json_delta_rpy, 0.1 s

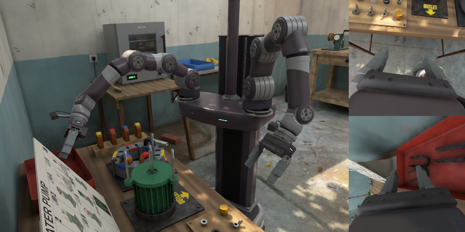R 722 -248 117, 71 38 -59, -11 -77 -62, 49. L 379 332 77, 59 -29 -75, -46 -89 -2, 94. Base. Camera 1075 573 532, -72 -61 -35, -63 77 -5

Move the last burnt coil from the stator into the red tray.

{"right": {"position": {"x": -9.7, "y": 5.2, "z": 7.2}, "rotation": {"roll": -1.4, "pitch": -0.7, "yaw": 3.4}}, "left": {"position": {"x": -0.3, "y": 0.0, "z": 0.2}}}
